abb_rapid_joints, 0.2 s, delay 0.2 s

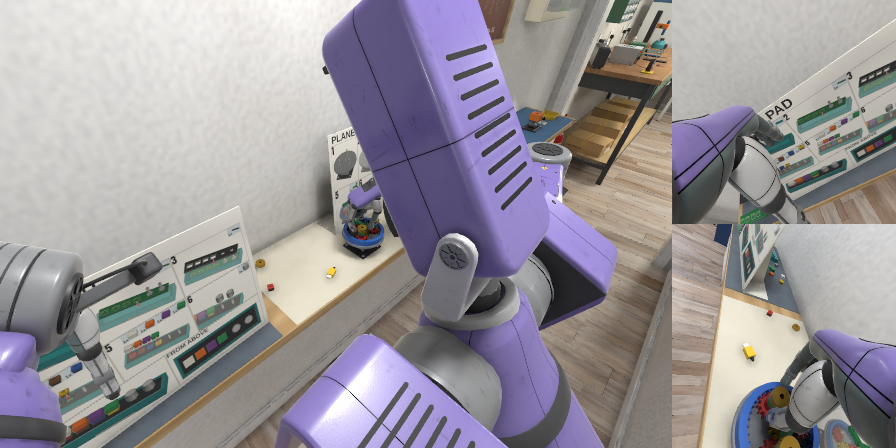R joints 140 84 -117 110 113 -54 -38, 445 -312 978, 0 1 -100, 58 82 1, 18, tips 15 24 125, 15 70 125, 7 44 74, -10 40 66. L joints 38 102 23 129 96 -81 43, 391 308 1173, 0 0 -100, -100 0 0, 96, tips 15 12 123, 21 -106 124, 4 -106 125, -13 -107 122. Torso joints 423. Base. Camera 33 302 1544, 50 -62 -61, -76 -65 3
T_ROB_R: MoveAbsJ [139.6,84.5,-117.1,109.8,112.7,-53.9,-38.0], vmax, fine, tool0;
T_ROB_R: g_MoveTo 17.7;
T_ROB_R: Set_thumb [15.2,24.1,124.7];
T_ROB_R: Set_index [15.1,69.6,125.4];
T_ROB_R: Set_middle [6.7,44.1,73.7];
T_ROB_R: Set_ring [-9.8,39.8,66.2];
T_ROB_L: MoveAbsJ [38.1,101.9,22.7,128.5,96.3,-80.7,42.9], vmax, fine, tool0;
T_ROB_L: g_MoveTo 96.0;
T_ROB_L: Set_thumb [15.0,12.0,123.1];
T_ROB_L: Set_index [21.1,-105.6,124.2];
T_ROB_L: Set_middle [4.0,-106.2,125.3];
T_ROB_L: Set_ring [-12.6,-106.9,121.5];
Set_torso [423.2];
Set_base [0.0,0.0,0.0];

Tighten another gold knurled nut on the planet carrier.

T_ROB_R: MoveAbsJ [139.5,84.3,-117.1,109.6,112.7,-53.9,-38.1], vmax, fine, tool0;
T_ROB_R: g_MoveTo 9.5;
T_ROB_R: Set_thumb [15.2,30.2,124.7];
T_ROB_R: Set_index [15.1,64.6,125.4];
T_ROB_R: Set_middle [6.6,44.2,73.9];
T_ROB_R: Set_ring [-9.8,39.8,66.3];
